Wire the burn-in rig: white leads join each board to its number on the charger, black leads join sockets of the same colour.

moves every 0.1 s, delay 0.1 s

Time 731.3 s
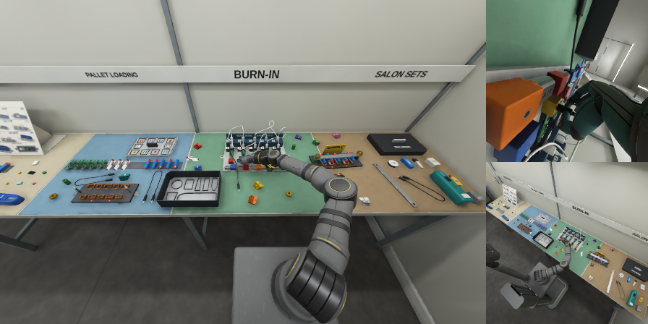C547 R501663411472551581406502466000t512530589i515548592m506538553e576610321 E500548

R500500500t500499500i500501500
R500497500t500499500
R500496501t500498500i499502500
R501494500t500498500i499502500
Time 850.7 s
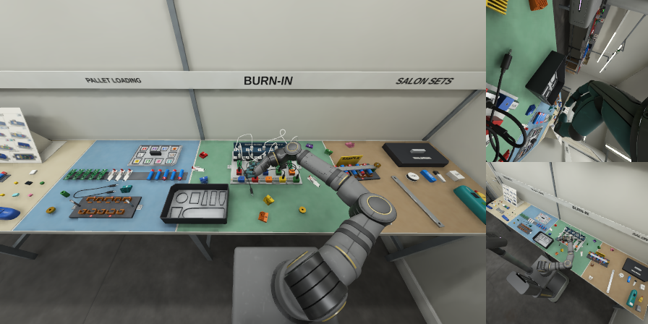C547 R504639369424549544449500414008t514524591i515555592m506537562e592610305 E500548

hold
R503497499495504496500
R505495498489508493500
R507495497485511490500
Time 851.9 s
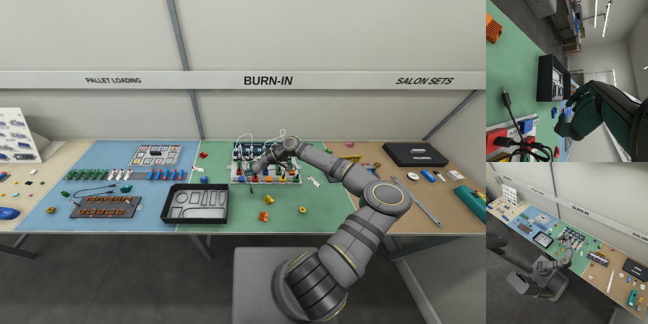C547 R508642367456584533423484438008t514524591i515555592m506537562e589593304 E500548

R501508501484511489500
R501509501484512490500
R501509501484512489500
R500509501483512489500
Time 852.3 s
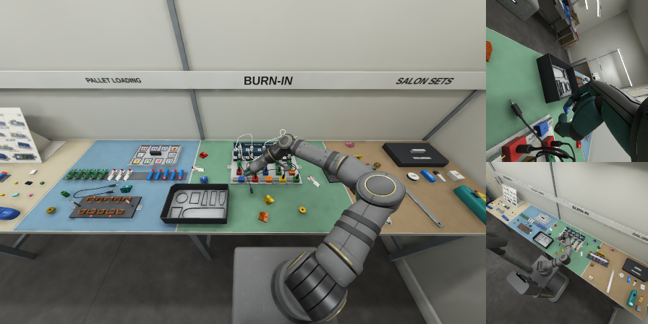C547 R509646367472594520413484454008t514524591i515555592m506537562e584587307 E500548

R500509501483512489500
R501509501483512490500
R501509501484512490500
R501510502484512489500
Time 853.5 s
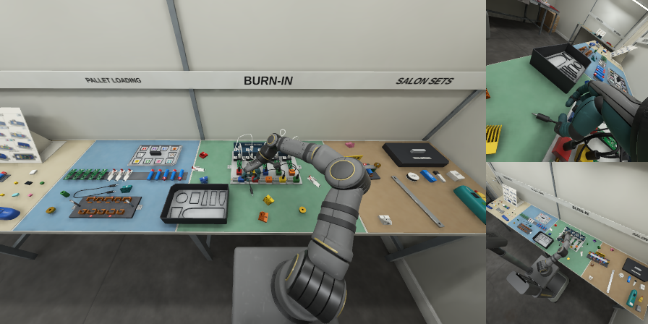C547 R511657366502597476400500491008t514524591i515555592m506537562e569585318 E500548

hold
hold
R500507497501497500500
R501516494502494501500
R501526491503491501500
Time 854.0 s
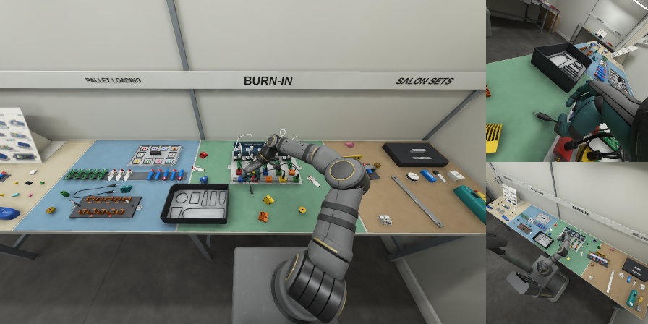C547 R511659366503597477401500489008t514524591i515555592m506537562e569585318 E500548

R501531491503491501500
R501531492
R501526494501497500500
R501519496
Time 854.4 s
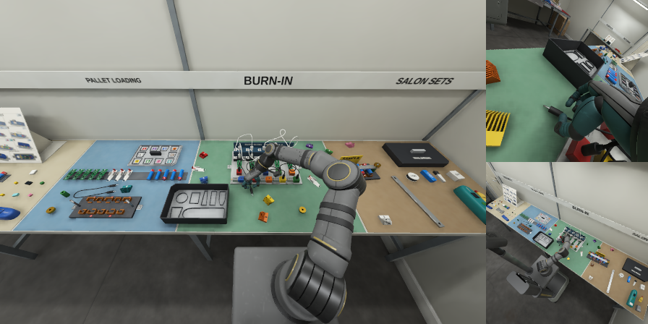C547 R511670363504598480402500480008t514524591i515555592m506537562e570590319 E500548

R500513498
R500507499
hold
hold
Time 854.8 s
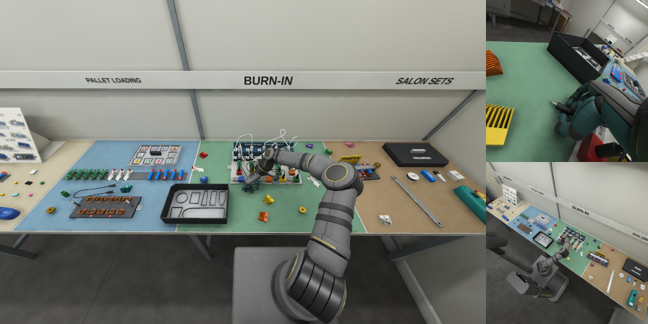C547 R511674362504598481402500479008t514524591i515555592m506537562e570592320 E500548

hold
hold
Rt500502500i500496500
R501500501t500504500i500494500
Ri501494500
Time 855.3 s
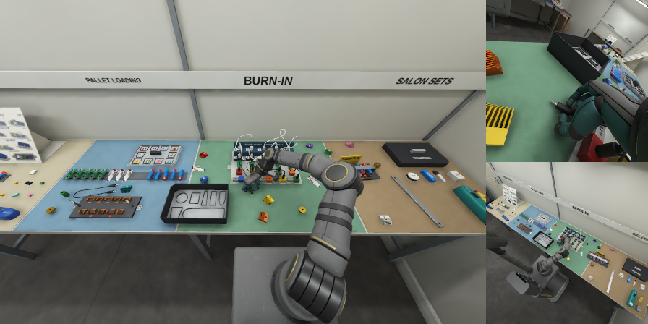C547 R511674362504598481402500479008t514525591i515554592m506537562e570592320 E500548

Rt500503500i501494500
R500499500t500498500i500499499
Rt501503497i501494496m500500499
Rt501510494i502490493m500500497
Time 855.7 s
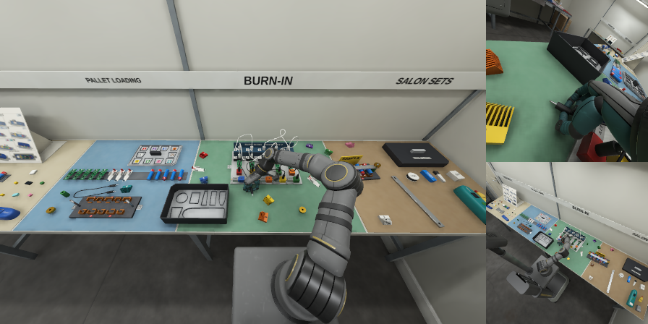C547 R511674363504598481402500479003t514527591i515548593m506537562e570593320 E500548

Rt502514492i503487492
Rm500500497
R500498500t502514493i503487493m500500497
R500490500501501500500t502514494
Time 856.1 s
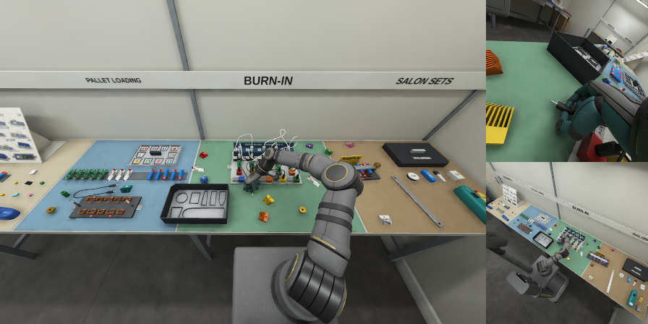C547 R511674363504598481402500479000t515528589i516546590m506537559e570593320 E500548

R501479500503501500500t501511495i502490494m500500498e506487492
R501466499508503500500t501512494i502490494m500500498e511474482
R501457498514505500500i502489494m500500498
R499452499518506500500t501513493i502489493m500500498
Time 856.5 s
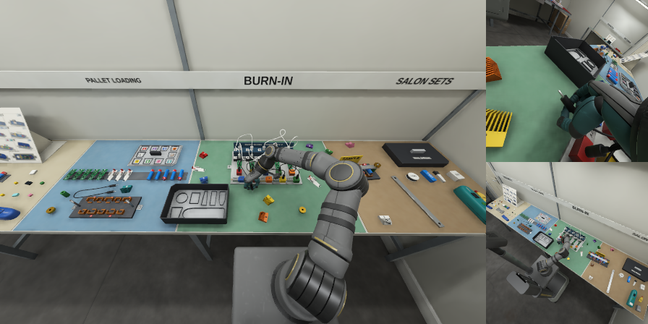C547 R511668363504599485402501481000t515533589i517541589m506537555e571588318 E500548

R498450501520507501500i503488492m500501498
R494453508520506501500t502514492
R490458516520506502500
R484467527520506502500t502515491
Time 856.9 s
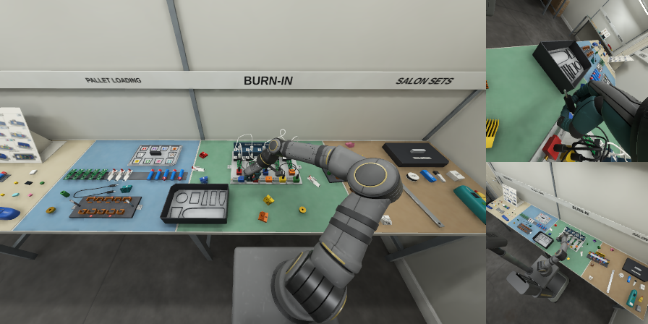C547 R510651364503600508401504490000t515533590i516541590m506538553e574573306 E500548

R481478534521506503500
R479494538521505503500
R480510536520504503500
R485527527515503503500
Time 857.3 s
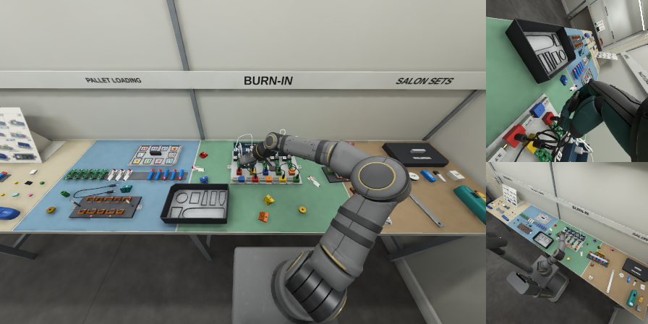C547 R504642376502595533400503497000t515533590i516541591m506538552e571569304 E500548

R491538517510502502500
R496539509505501501500
R498533504
R499523502i503487490
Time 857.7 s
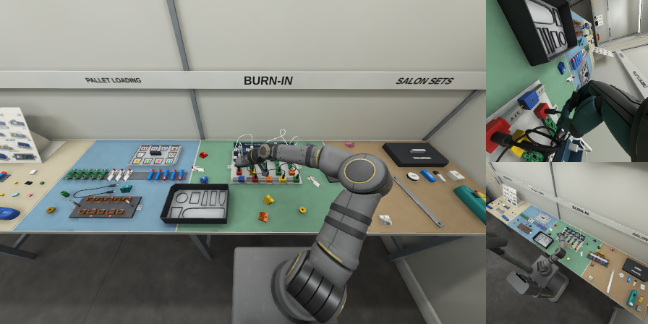C547 R500653384501589546400500501000t515533590i516541591m506538552e570574310 E500548

R500515500
R500508500
Rt502515491
hold
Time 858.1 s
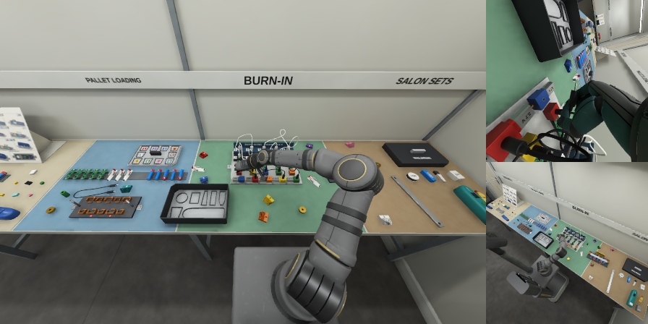C547 R499659384501589546400500501000t515533590i516541591m506538552e569578313 E500548

hold
hold
R501491495
R501481488501500499500
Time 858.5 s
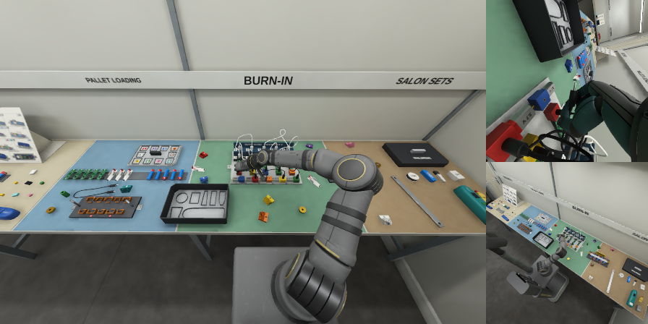C547 R499660384501589546400500501000t515533590i516541591m506538552e569578313 E500548

R501474480505501496500
R502473474509502493500
R504479467512501492500
R506486462512499494500
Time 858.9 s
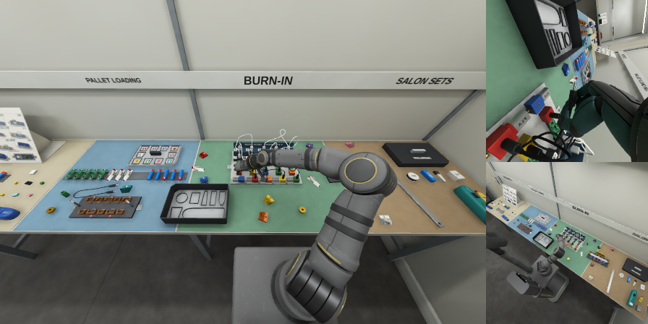C547 R500652379505586551400504502000t515533590i516541591m506538552e567568306 E500548

R509496460510495497500
R510504461507491500500
R511513464504488503500
R510521469500485504500
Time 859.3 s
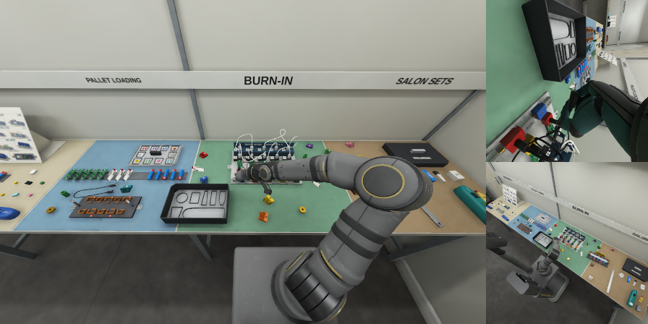C547 R502649365506578562400509498000t515533590i516541591m506538552e567559294 E500548

R508528477496483504500
R506532485493482504500
R504533491491484503500
R503532494491487502500
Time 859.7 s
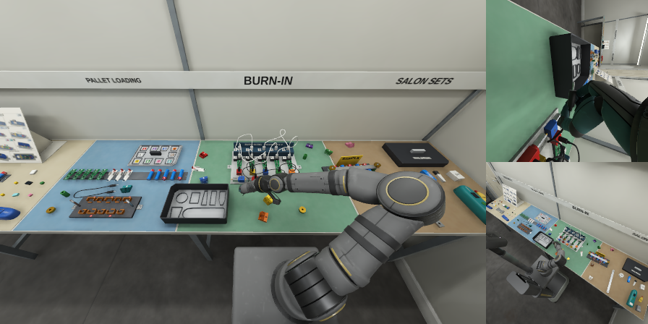C547 R504658356490580560402504479000t515533590i516541591m506538552e584573295 E500548

R502527497493491500500t502513492i503488491
R501522499t501510494i502490493
R501518500
R500516501
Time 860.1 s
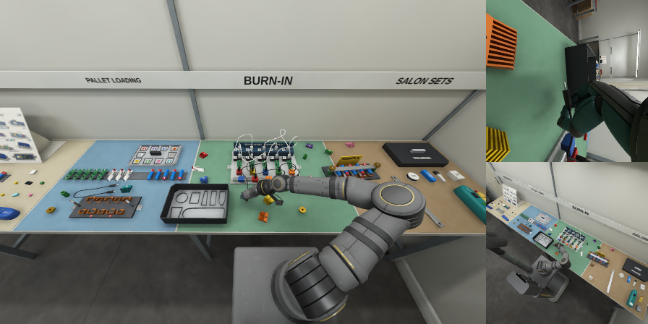C547 R505668354482584551406500466000t515533590i516541591m506538552e591588300 E500548

R500511501i502491494
Rt501511494
hold
Ri502490493
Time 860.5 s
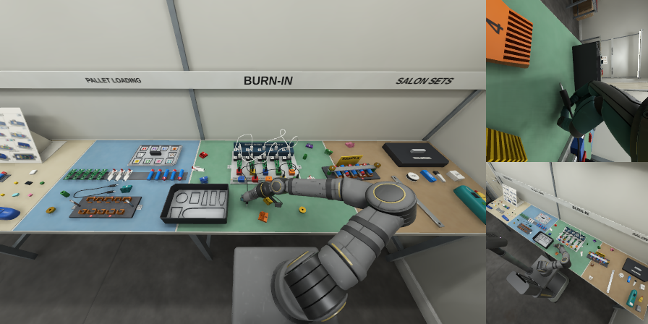C547 R505673354482584551406501466000t515533590i516541591m506538552e590590302 E500548

Rt501512493
hold
R501500500t501507496i501496496m500499502
R501501500t500498499i499506499m500498506
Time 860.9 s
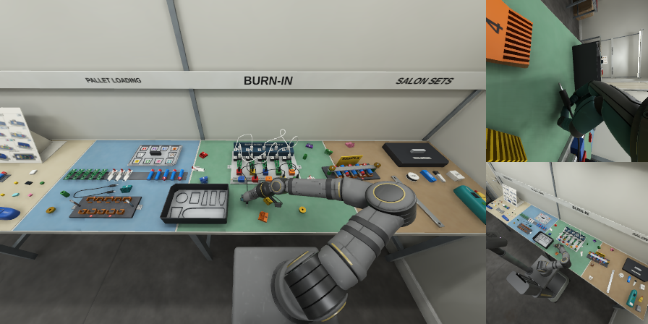C547 R505673354482584551406501466000t515534590i516541591m506538552e590590302 E500548

R500502500t499491501i498513501m499500507
Ri498512501m499500508
Rt500493501m500500502
Rm500500502
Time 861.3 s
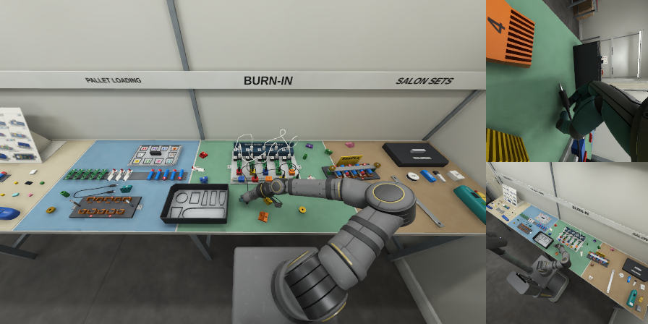C547 R505673354482584551406501466004t514527591i515552591m505537560e590590302 E500548

R501493501497501500500m500500501
R500487501494502499500
R500485502488504497500t500499500m500500501
R499488502483505496500
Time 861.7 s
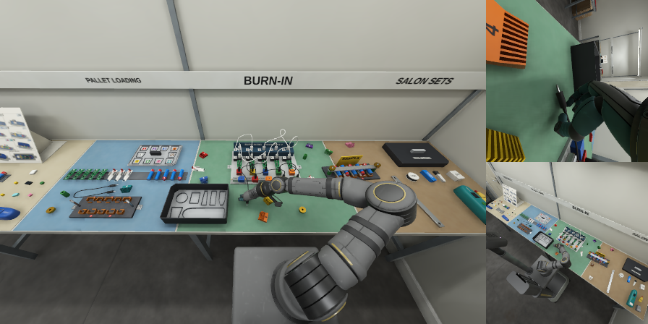C547 R505671354483586548406500467008t515525591i515555591m505537562e590589302 E500548

R499491503480506495500
R499492503479506495500
R499492503478507495500
R499492503478507496500
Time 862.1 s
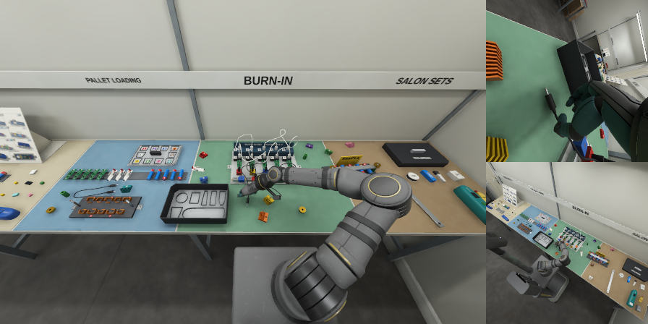C547 R505668354491595529403499474009t515524591i515555591m505537562e585584305 E500548

R500492503478507496500
R500492503479507496500
R500492504479507496500
R500492505479507496500
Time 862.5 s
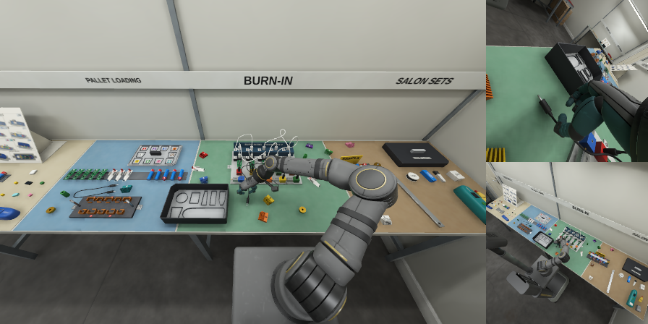C547 R505665354497600503401498483009t515524591i515555591m505537562e579584310 E500548

R500493505478507497500
R500493506478507498500
R500494507478507498500
R500494508479506498500
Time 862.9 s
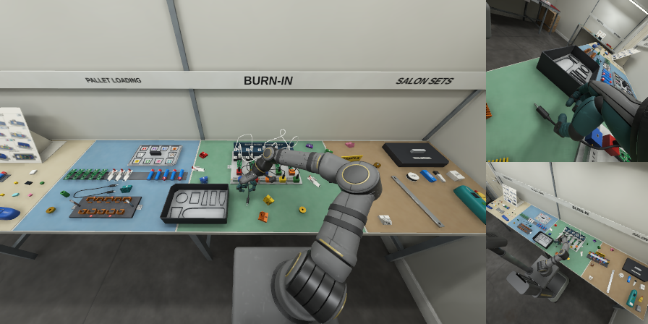C547 R505663355500597476400499492009t515524591i515555591m505537562e574586315 E500548

R500495508479505498500
R500495508481504499500
R501496506486503500500
R501498504492502500500
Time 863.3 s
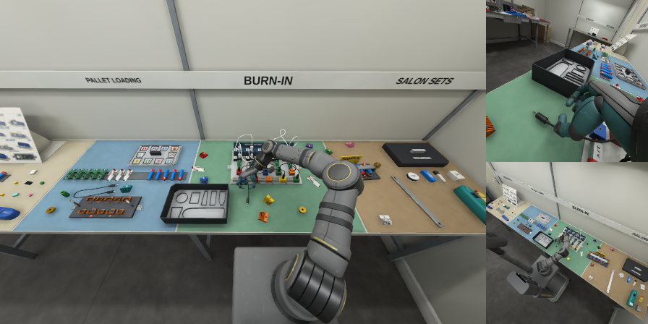C547 R505660357500588452400500499009t515524591i515555591m505537562e569592321 E500548

hold
R500500500499500500500
R500499500
hold
hold
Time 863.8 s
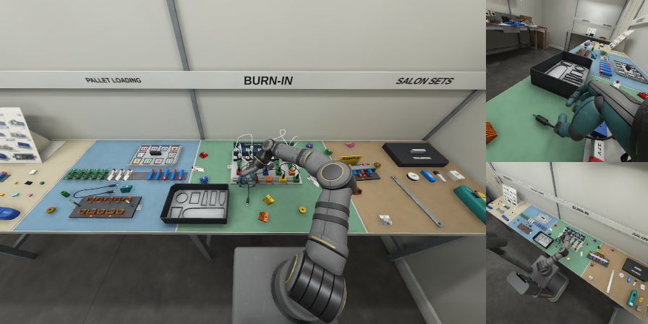C547 R505660358499584446400500501009t515524591i515555591m505537562e567594322 E500548

R502506494504504499500
R503512488508509499500
R504518481511512499500
R504521480512512499500
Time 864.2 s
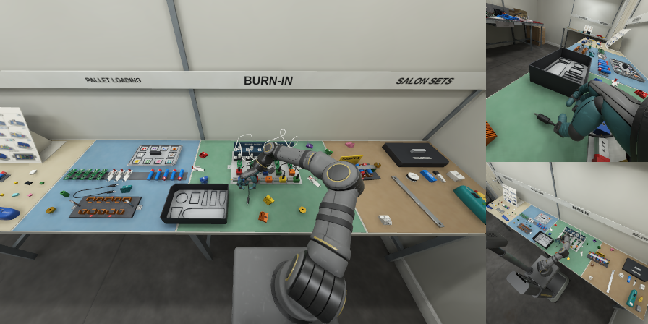C547 R505663356497587451400500507009t515524591i515555591m505537562e570592320 E500548

R504523482508508499500
R503524486
R501520491501501500500
R500515495
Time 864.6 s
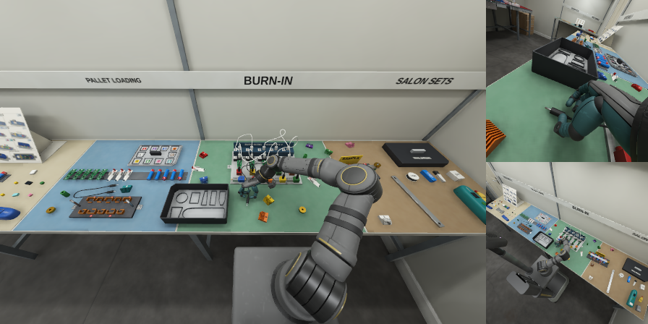C547 R506671350493591459401500516009t515524591i515555591m505537562e576588315 E500548

R500508497
hold
hold
hold
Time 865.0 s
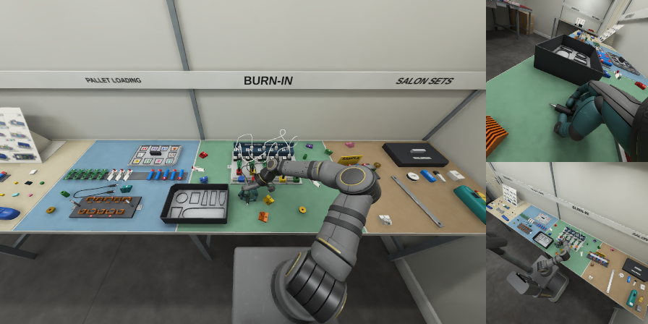C547 R506674349493591459401500516009t515524591i515555591m505537562e577590315 E500548

hold
R500500500t500505500i500495500
R500501500500501500500
Ri501495500
Ri501495500
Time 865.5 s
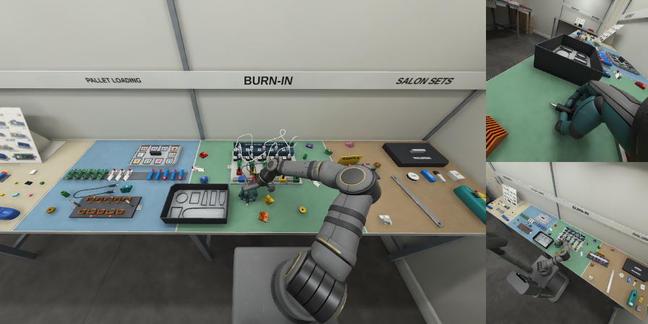C547 R506674349493591459401500517003t515528591i515551592m505537562e577590315 E500548

Rt500497500i500499500
Rt501503497i501495497m500500499
R500499500t501510494i502490494m500500497
Rt501514492i502488492
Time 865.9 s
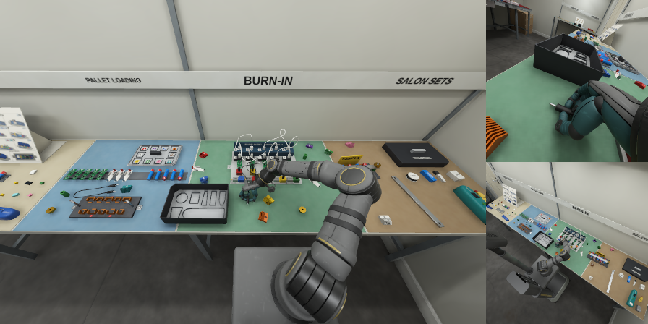C547 R506674349493591459402500517002t515528590i516548591m505537562e577590315 E500548

Rm500500497
R500498500t502514493i501487493m500500497
R500489500
R500478500t503514493m500500497
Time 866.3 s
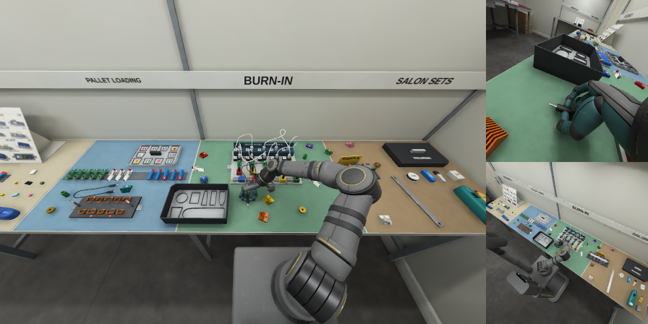C547 R506674349493591459402500517001t514529590i517547591m505537558e577590315 E500548

R501462500
R500452500
R499446505502500500500m500500498
R498447510505499500500
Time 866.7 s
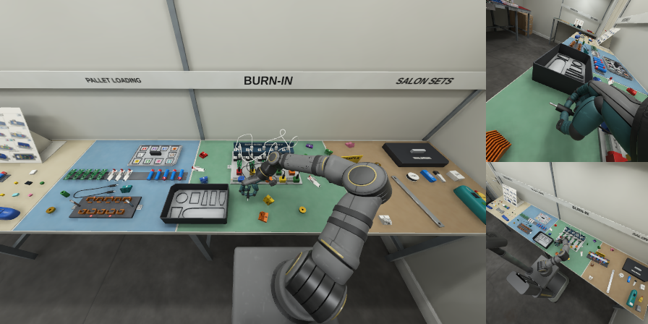C547 R506660349493591460402500517000t514529590i516547591m505537555e577583311 E500548

R497457515512498499500
R496468517517498498500t503515492m500501499
R496478520521497498500
R495483523522497498500
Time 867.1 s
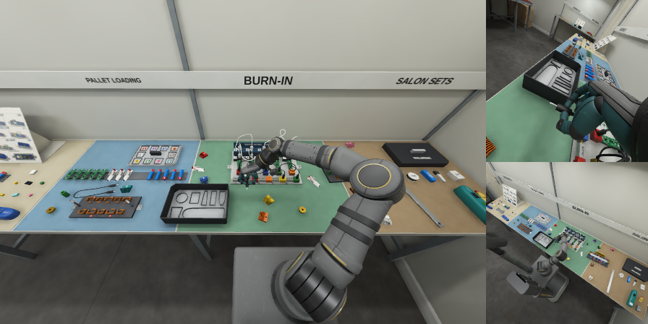C547 R505646355495596474401499515001t514529590i516547591m505537553e575574306 E500548

R495487525522496498500
R494490526522496498500
R494494526522496498500
R494496527523496498500
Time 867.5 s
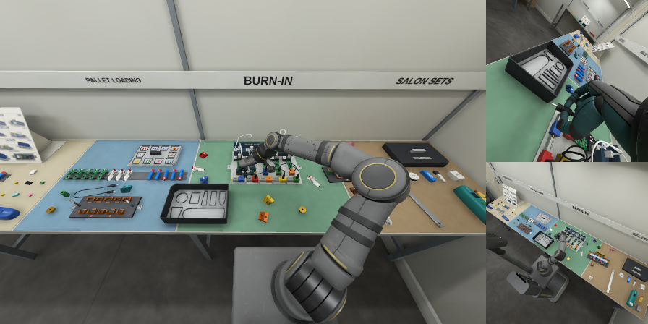C547 R503642364498600501401498510001t514529590i516547591m505538553e573570304 E500548

R494499527523496498500
R495501526523496498500
R495506525522496498500
R496513523521496498500
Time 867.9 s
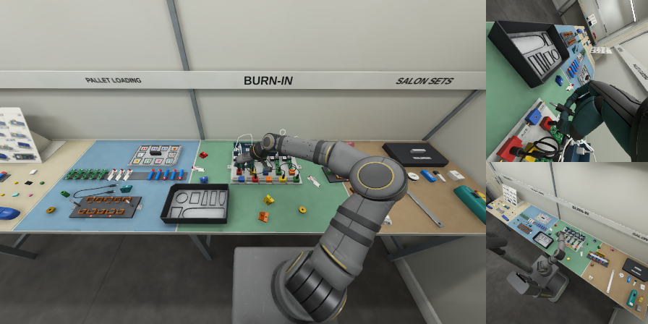C547 R501641375500596528400499505001t514529590i516547591m505538553e572570304 E500548

R496525521516497499500
R496534518510498499500
R498536513505499500500
R499532508t504514492
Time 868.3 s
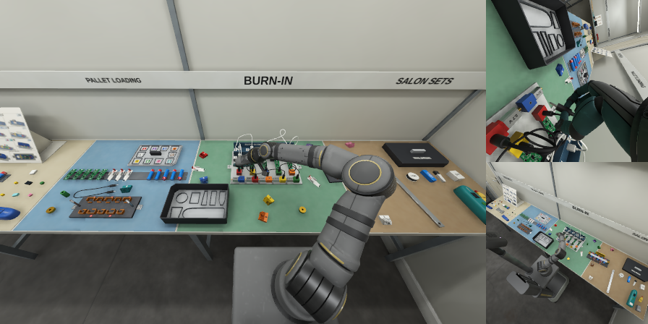C547 R499650383500589545400500501001t514529590i516547591m505538553e571573308 E500548

R500523503
R500516501
R501509500
hold
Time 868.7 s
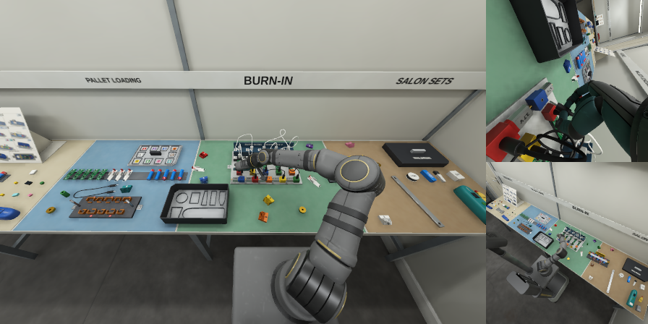C547 R499659384500589546400500501001t516529590i516547591m505538553e571578313 E500548

hold
hold
R500500500
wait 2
R500499498507500500500
R500498496513500500500
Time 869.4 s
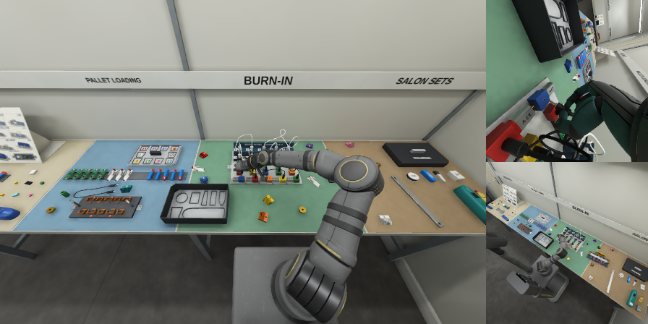C547 R499659384500589546400500501001t516529590i516547591m505538553e571579313 E500548

R500498495518500500500
R500498494519500500500
R500499494520500501500
R501499494520500501500
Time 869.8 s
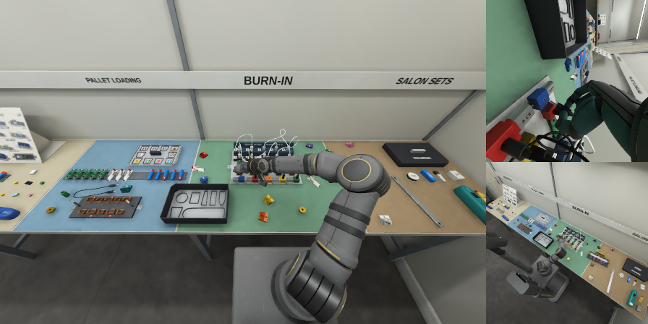C547 R499659383500579562400500501001t516529590i516547591m505538553e570575311 E500548

R501500494520500501500
R500500494519500500500
R500500494519500500500
R500500495518500500500
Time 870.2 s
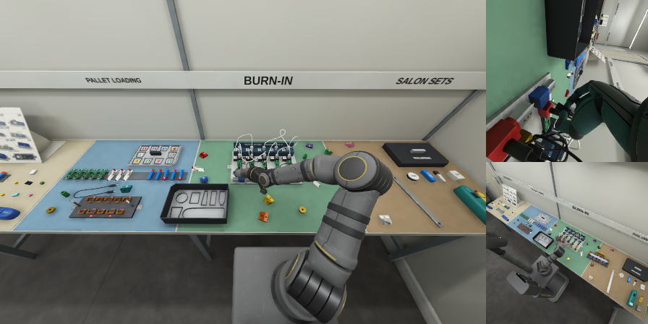C547 R499658382499561579400499500001t516529590i516547591m505538553e566571310 E500548

R501501496513500501500
R501503498
R501502499502500500500
R500501500
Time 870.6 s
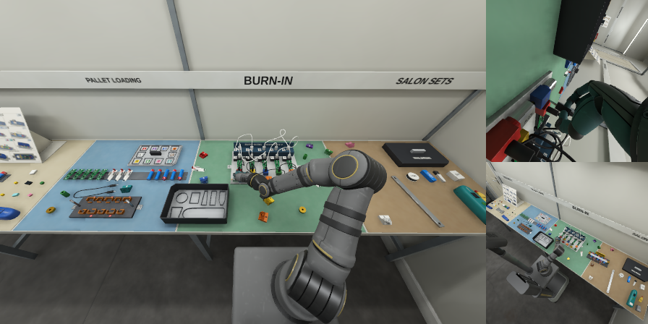C547 R499658380499547588400498500001t516529590i516547591m505538553e565572311 E500548

hold
hold
hold
R501500501
hold
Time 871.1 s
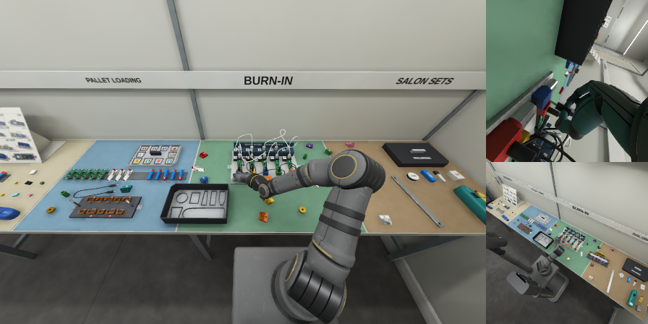C547 R499658380499547588400499500001t516529590i516547591m505538553e564572312 E500548

R501502501
R500503500
R500504500
R500504499
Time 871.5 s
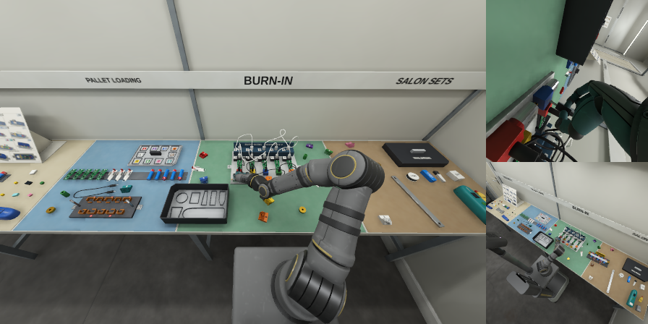C547 R499659380499547588400498500001t516529590i516547591m505538553e564573312 E500548

R501504498
R501505498
R500505498
R500505499
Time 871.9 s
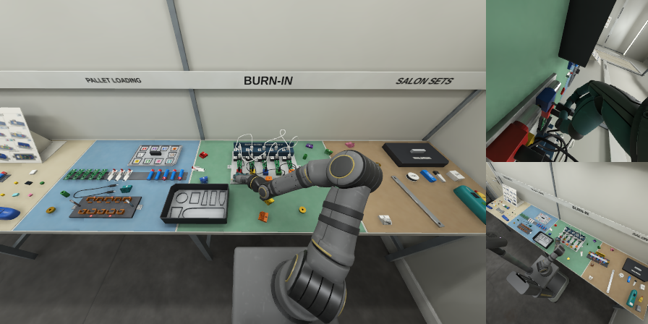C547 R499661380499547588400498500001t516529590i516547591m505538553e564574313 E500548

R500505499
R500504499
R500504499
hold
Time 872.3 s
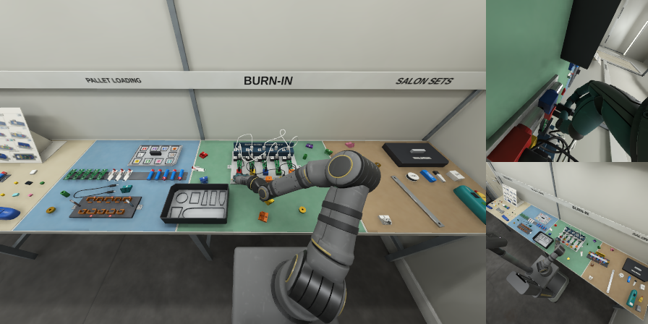C547 R499662380499546589400498500001t515529590i516547591m505538553e564575314 E500548

hold
R501503500t503517491i503484489
R501505500t504525483i505478481
R501506499t505527480i506476478
R501506499t506528479i507475477
